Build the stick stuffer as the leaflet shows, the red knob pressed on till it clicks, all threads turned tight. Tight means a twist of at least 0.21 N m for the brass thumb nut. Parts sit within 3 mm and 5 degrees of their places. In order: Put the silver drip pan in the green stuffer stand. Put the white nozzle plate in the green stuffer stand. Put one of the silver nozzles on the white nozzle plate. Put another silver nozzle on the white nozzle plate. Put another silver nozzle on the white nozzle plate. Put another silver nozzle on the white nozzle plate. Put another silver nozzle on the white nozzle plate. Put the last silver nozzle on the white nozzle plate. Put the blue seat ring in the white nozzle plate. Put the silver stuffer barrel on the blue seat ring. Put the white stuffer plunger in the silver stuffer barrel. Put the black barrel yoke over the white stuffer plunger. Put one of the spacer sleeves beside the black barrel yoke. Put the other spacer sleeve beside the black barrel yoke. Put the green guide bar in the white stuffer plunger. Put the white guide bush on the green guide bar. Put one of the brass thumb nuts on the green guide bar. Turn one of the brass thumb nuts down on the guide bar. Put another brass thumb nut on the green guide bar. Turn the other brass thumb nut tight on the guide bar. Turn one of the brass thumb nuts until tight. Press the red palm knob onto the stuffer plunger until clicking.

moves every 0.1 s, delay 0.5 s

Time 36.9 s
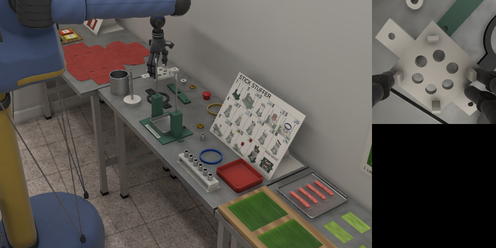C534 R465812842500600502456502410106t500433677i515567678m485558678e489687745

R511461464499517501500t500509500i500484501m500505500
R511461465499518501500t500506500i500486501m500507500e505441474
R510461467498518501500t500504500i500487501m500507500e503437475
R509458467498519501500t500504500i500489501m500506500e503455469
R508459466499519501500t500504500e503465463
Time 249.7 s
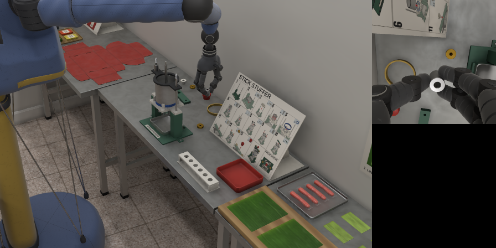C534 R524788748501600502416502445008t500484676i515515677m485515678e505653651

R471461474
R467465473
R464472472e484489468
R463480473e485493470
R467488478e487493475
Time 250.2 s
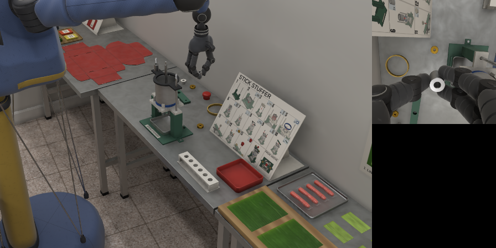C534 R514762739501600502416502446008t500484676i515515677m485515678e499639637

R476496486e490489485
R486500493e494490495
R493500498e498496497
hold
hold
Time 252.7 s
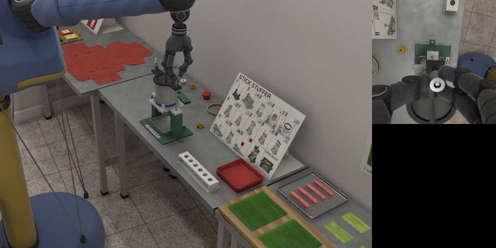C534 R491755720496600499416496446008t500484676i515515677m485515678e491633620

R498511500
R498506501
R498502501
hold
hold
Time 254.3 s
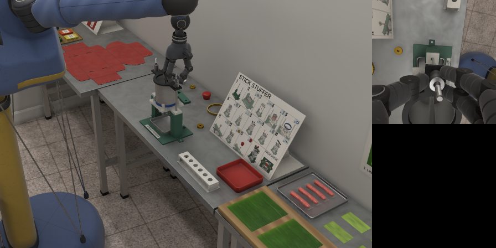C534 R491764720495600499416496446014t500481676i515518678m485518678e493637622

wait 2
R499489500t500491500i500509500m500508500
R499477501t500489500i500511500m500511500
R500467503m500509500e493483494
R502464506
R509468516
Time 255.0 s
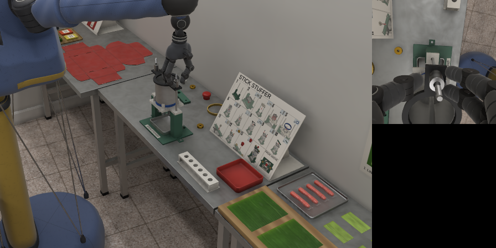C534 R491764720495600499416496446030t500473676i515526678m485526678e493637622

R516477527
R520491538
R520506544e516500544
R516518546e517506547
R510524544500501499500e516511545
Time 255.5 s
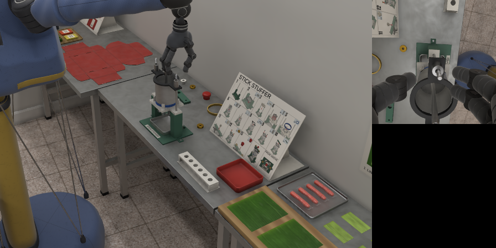C534 R492750722496600500416496446051t500462676i515536678m485536678e490630620

R504529542501501498500e515518542
R501531541501501498500e513519541
R498533540501502498500e512522540
R496534540501502498500e511524539
R495536539502502498500e509525539
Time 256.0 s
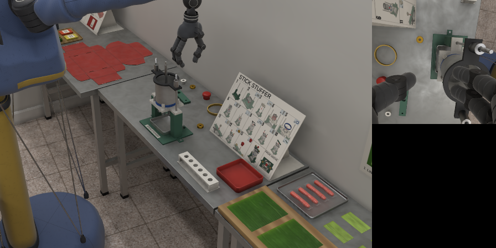C534 R502752744495600498416495446052t500462676i515536678m485536678e497628641

R493536538
R491536538501502498500
R491536537501502498500
R490536537501502498500
R490536537
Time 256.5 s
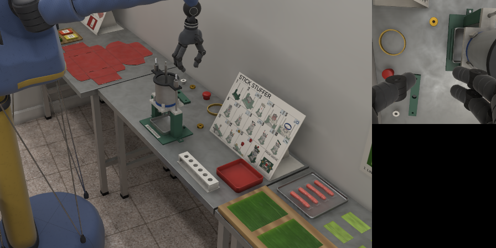C534 R503769766496600499414496449052t500462676i515536678m485536678e504637666

R489536537502501498500e498528539
R489537536502502498500
R488536536501502498500
R488536536
R489534534501501498500
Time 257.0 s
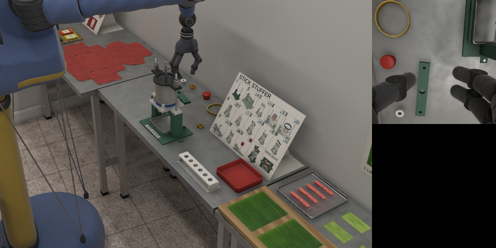C534 R499789786498600499412498452052t500462676i515536678m485536678e506651689

R491530530
R493522522e493520524
R495515514e494512515
R497506506
hold
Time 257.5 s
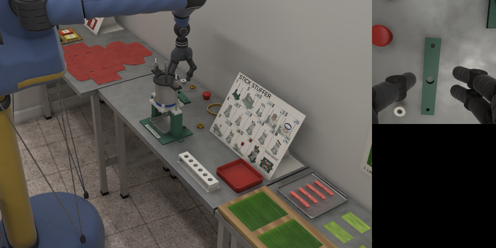C534 R494810806499600500411499454052t500462676i515536678m485536678e504666711

R498501499
hold
hold
hold
R498506499
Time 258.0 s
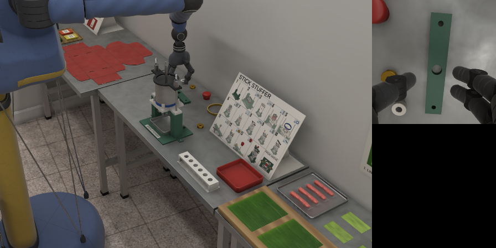C534 R491819815500600501411500455052t500462676i515536678m485536678e500674722

R497514498501501500500
R496520498501501501500
R497522499
R498518500
R499511501
R498505501
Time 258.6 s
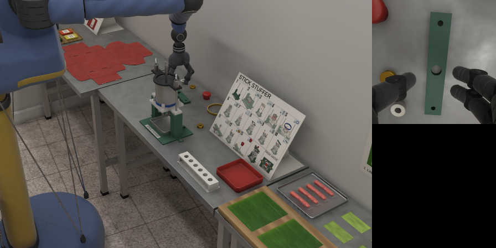C534 R491820815500600501411501455052t500462676i515536678m485536678e500676722

hold
R499501500
hold
Rt500504500i500497500m500496500
Ri500496500
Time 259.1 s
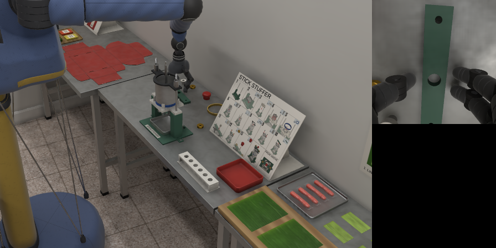C534 R490830814499600502410500456052t500462676i515536678m485536678e499683723

Rt500504500
Rt500504500i500496500m500496500
Rt500504500i500496500m500496500
Rt500504500m500496500
Rt500504500i500496500m500496500
Rt500504500m500496500
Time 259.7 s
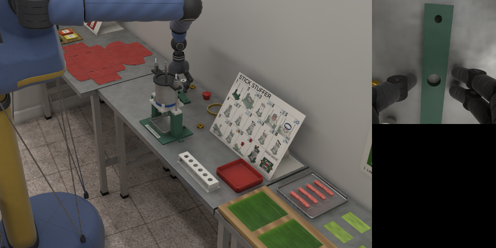C534 R490830814499600502410500456047t500464676i515534678m485534678e499683723

Rt500504500i500496500m500496500
Rt500504500m500496500
Rt500504500i500496500m500496500
Rt500504500i500502500m500501500
Rt500507498i500496499m500496499
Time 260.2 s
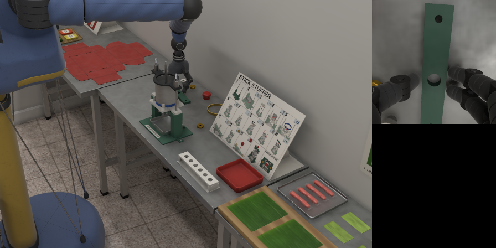C534 R490830814499600502410500456038t500468676i515529677m485530678e499683722

Rt500514495i500490497m500490497
Rt500520492i500484495m500484495
hold
Rt500518494i500485496
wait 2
R499493500
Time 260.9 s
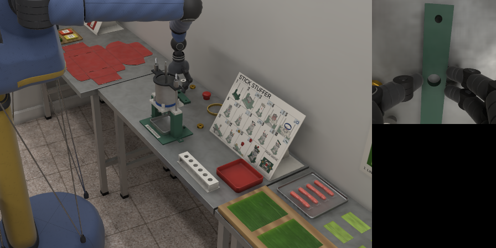C534 R490830814499600502410500456031t500473676i515527677m485526677e500683722

R499485500
R499481500
R499481498
R499481495e502486497
R498480491e504486493
R498476485e506486485
R498472480e507482479
R499465479
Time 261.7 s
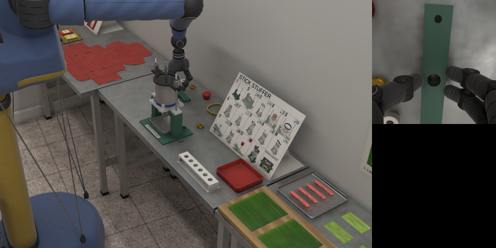C534 R490826814499600502410500456030t500473676i515526677m485526677e500681721

R497466477
R497463477499499500500
R497463477
R497463478499499501500
R497463477499498501500e502474475
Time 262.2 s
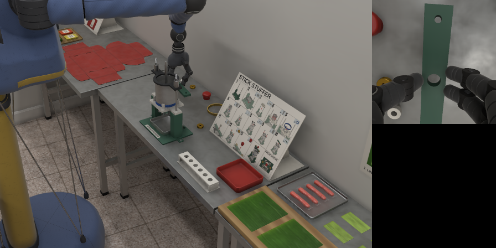C534 R490814808500600502410501455030t500473676i515526677m485526677e503671714

R497463477
R497464477
R496464477499499501500
R496463477
R496464477500498500500e497477472
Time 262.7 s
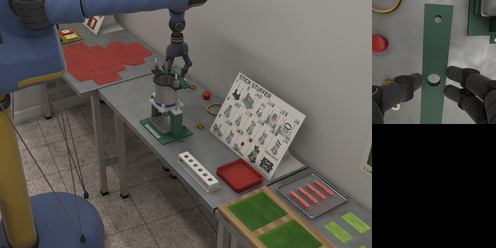C534 R489796795500600502411501454030t500473676i515526677m485526677e506658699

R496464476e496477472
R495464476e496480470
R495465476499499501500e495480470
R494466475499498501500e494482470
R494466474e492480469
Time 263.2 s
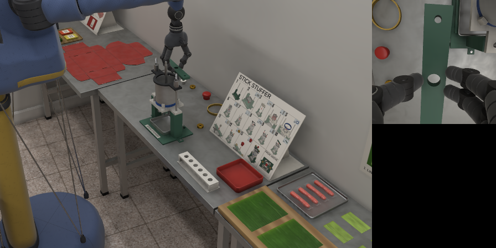C534 R488777782500600502412501452030t500473676i515526677m485526677e506645684

R493468473499499500500
R493469471
R492471470499499501500
R491474468
R489480466499499500500
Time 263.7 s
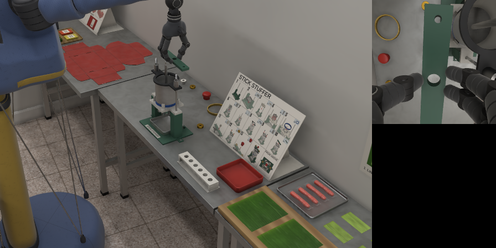C534 R486759768500600502414501450030t500473676i515526677m485526677e503632667

R488487467
R489497472499499501500e493502470
R491505478e495504477
R493508487
R495507493
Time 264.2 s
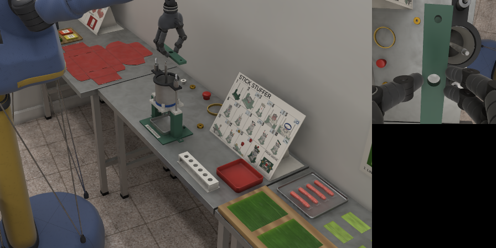C534 R483743751500600502415501448030t500473676i515526677m485526677e498624648

R497503498
hold
hold
hold
R499504502500499498500
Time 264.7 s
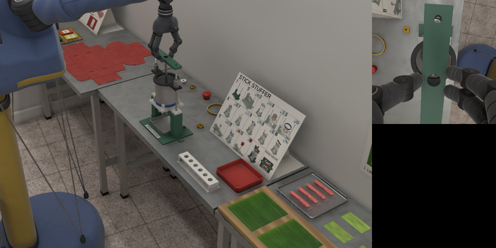C534 R478743737499600502415500447030t500473676i515526677m485526677e494624635

R499511503500499497500
R499512503
R499509503500500498500
R499507501
R498507500
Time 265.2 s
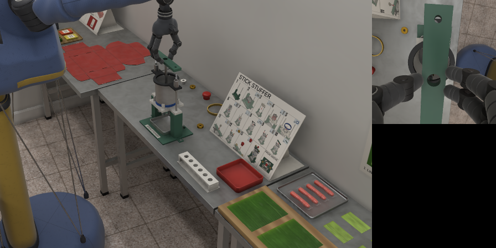C534 R478744736499600501415500447030t500473676i515526677m485526677e494625635

R498510500
R498514501
R499513501
R499508501
R498503501e501504497
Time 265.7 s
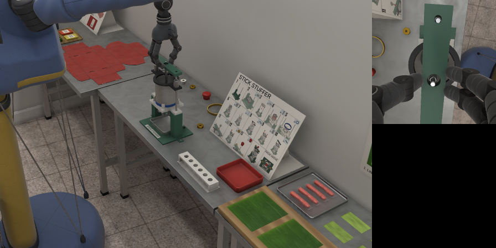C534 R478751737503600501416503446030t500473676i515526677m485526677e496628638

Re500502496
hold
R499498500
hold
hold
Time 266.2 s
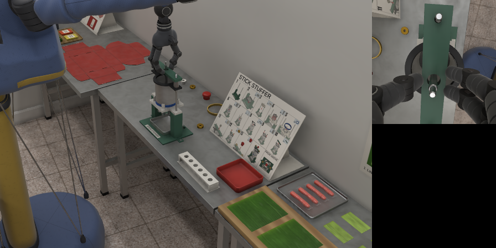C534 R478757738502600501416503446030t500473676i515526677m485526677e498633639

Rt500509497i500492498m500493498
Rt500499500i500499500m500499500
Rt500499500i500501500m500501500
Rt500498500i500503500m500503500
Rt500497500i500504500m500504500
Rt500497500i500504500m500504500
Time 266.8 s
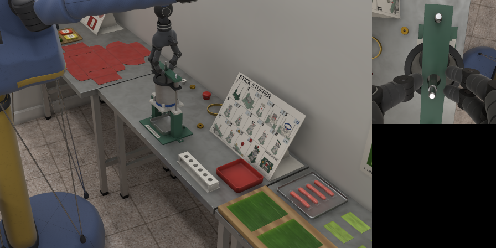C534 R478758738502600501416503446031t500472676i515526677m485526677e498633639

hold
Rt500498500i500502500m500502500
Ri500502500m500502500
hold
Rt500499500
hold
R498494501
R498486501
R498481500e495490492
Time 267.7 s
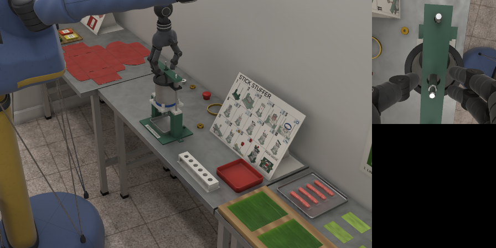C534 R478757738503600501416503446043t500467676i515532678m485532678e498633639

R498482500e495489493
R498488501
R499494501
hold
hold
hold
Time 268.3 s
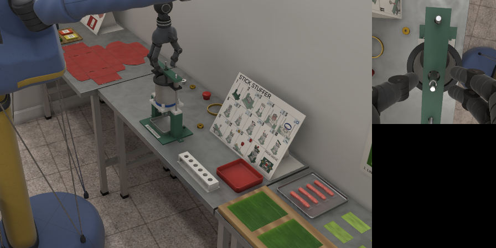C534 R478753738503600502416503446044t500466676i515533678m485532678e497630638

R493496507500501500500t500499500i500501500m500501500
R488493515500502500500
R482491526500503500500
R477491536500505500500e507493537
R475494543500506500500e507492547
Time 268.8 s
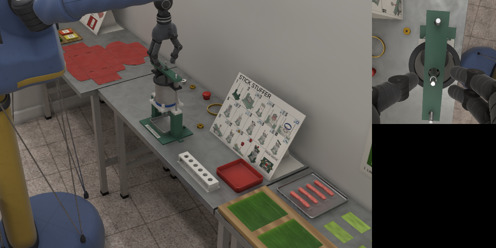C534 R478750738503600501416503446044t500466676i515533678m485532678e496628638

R477498547500507500500e506495552
R483504548500507500500e506502552
R489510549501508500500e506509550
R497516548501509500500e505514547
R503521546501509500500e504519544
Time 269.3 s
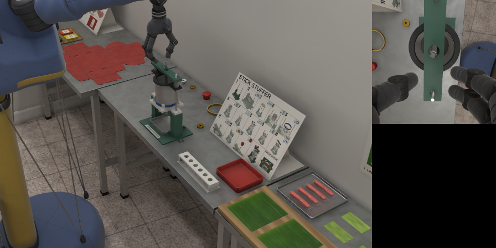C534 R471747748502600501413503451046t500465676i515533678m485533678e498625650

R509526543501509500500e504523538
R513528541501509500500
R516530538501509500500
R518531536501509500500
R520532535501510499500
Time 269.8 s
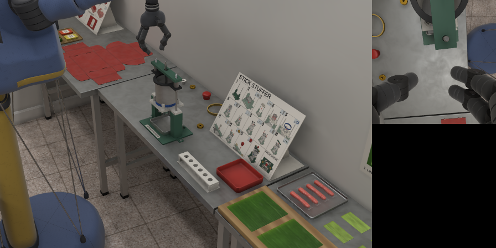C534 R464751773502600501407502464046t500465676i515533678m485533678e501625681

R521533534502510499500e500528526
R521534533502509499500
R521534532501509499500
R520534532501509499500
R520534533501509499500
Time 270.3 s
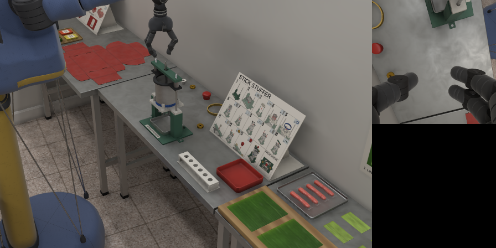C534 R472767796500600500402500480046t500465676i515533678m485533678e502638702

R520534533501509499500e493531529
R520534533501508499500e491529530
R519534533501508499500e489531531
R517534533501507499500e487533532
R515532531501506498500e485531529
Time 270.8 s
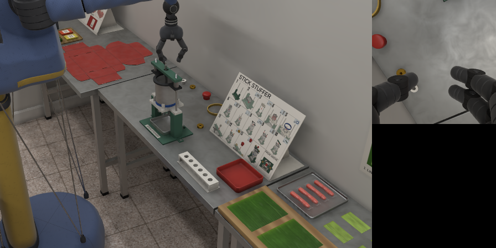C534 R483786814500600500400500498046t500465676i515533678m485533678e501654717

R513529528502505498500e486527528
R509522520501504499500e488523521
R505514512501502499500e492517513
R503506505
hold
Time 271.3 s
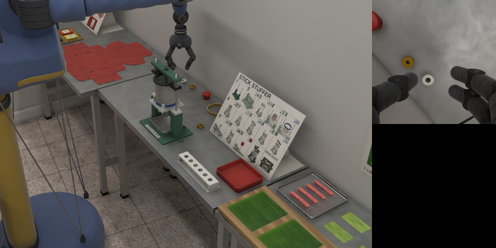C534 R493805833499600500401499514046t500465676i515533678m485533678e495670735

hold
hold
R497507499
R496515498500501500500
R497521498
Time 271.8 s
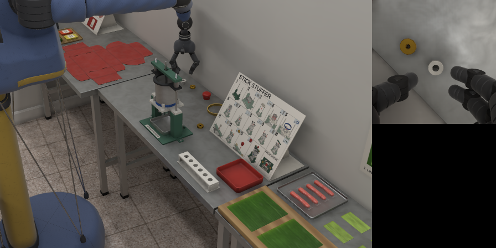C534 R498816842500600501402499519046t500465676i515533678m485533678e490679745

R498523499
R498520499
R499513500
R499506500
hold
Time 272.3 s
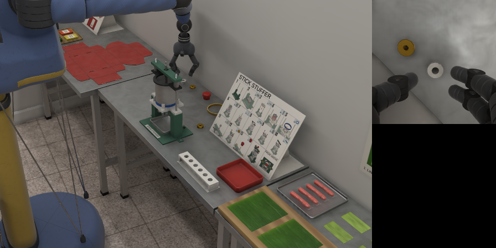C534 R497819842500600502402499520046t500465676i515533678m485533678e490681745

hold
hold
hold
hold
Rt500505500i500496500m500496500
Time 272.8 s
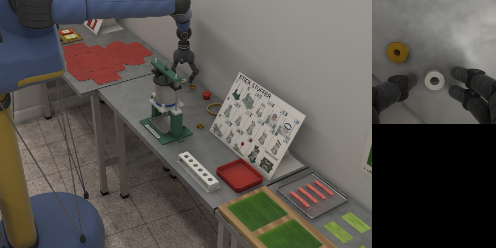C534 R497829842500600502402499520046t500465676i515533678m485533678e488688746

hold
Ri500496500
Rt500504500i500496500m500496500
Rt500504500i500496500m500496500
Rt500504500i500496500
Rt500504500i500496500m500496500
Rt500504500i500496500
Rt500504500i500496500m500496500
Rt500504500i500496500m500496500
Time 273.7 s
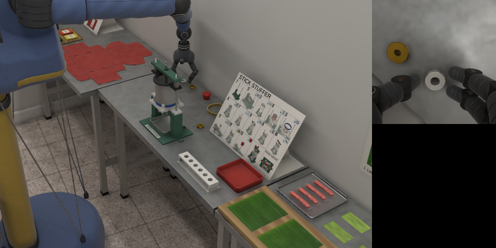C534 R497828842500600502402499520036t500470676i515529678m485529678e488688746

Rt500504500i500496500
Rt500499500i500501500m500496500
Rt500502499i500499499m500499500
Rt500507498i500495499m500497499
Rt500511496i500492498m500495498
Rt500508497i500494498m500495498
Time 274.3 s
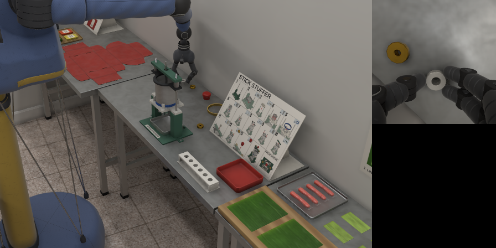C534 R497828842500600502402499520022t500477676i515522678m485523678e488688746

Ri500493498m500494498
Rt500507498
hold
Rt500508498
Ri500493498m500494498
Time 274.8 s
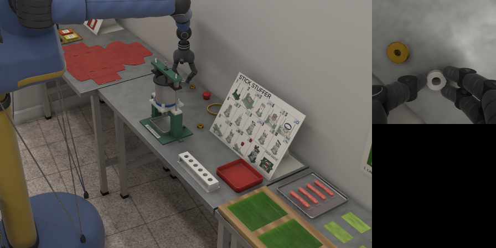C534 R497828842500600502402499520019t500479676i515522678m485521678e488688746

R499493500t500509497i500492498
R499484500m500493498
R499478498
R498480494i500492497
R499479487t500510496e508486490
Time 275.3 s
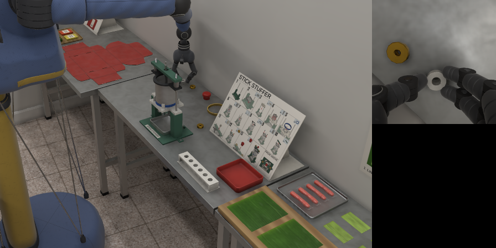C534 R497828842500600502402499520019t500479676i515521678m485521678e488688746

R499474476i500491497e513478479
R498468467m500492498e517475468
R498463461t500510496
R498461459499501501500
R498460460
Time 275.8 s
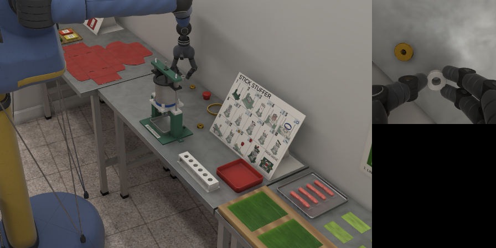C534 R497821840500600502402500520019t500479676i515521678m485521677e491683743

R496460462
R495459462
R495459462e507472463
R494458462e505470462
R493458462e503473463
